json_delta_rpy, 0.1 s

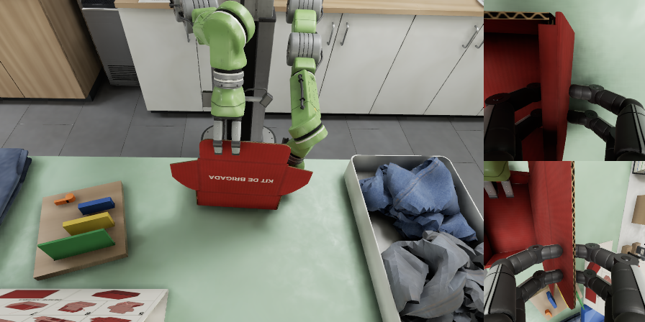R 706 -40 1076, 38 -1 -92, 92 -3 38, 3, tips 18 -9 131, 18 10 131, -18 10 131, -18 -10 131. L 625 101 813, 0 -22 -98, 1 98 -22, 6, tips 18 12 128, 18 -11 127, -18 -11 129, -18 11 128. Base. Camera 1146 -26 1590, -62 3 -78, 1 100 3

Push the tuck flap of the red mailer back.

{"right": {"position": {"x": -3.8, "y": 0.6, "z": -0.8}, "rotation": {"roll": 0.2, "pitch": -2.9, "yaw": 0.0}, "grip": 0.00, "thumb": {"thumb_x": 0.0, "thumb_y": 0.9, "thumb_z": -2.4}, "index": {"index_x": 0.0, "index_y": -6.5, "index_z": -3.4}, "middle": {"middle_x": 0.0, "middle_y": -6.3, "middle_z": -3.6}, "ring": {"ring_x": 0.0, "ring_y": 5.9, "ring_z": -3.2}}, "left": {"grip": 0.00, "thumb": {"thumb_x": 0.0, "thumb_y": 0.9, "thumb_z": 0.1}}}
